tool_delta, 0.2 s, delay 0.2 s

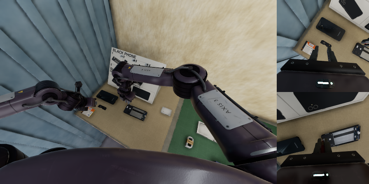R -75 603 352, 1 100 -1, 81 -1 -59, 10. L -286 539 304, 0 89 45, 100 0 0, 30. Base. Head 5 54. Camera 1509, 0 81 59, 100 0 0

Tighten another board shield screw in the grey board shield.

R500500505501500602490 L500500500 B500500500 E501500
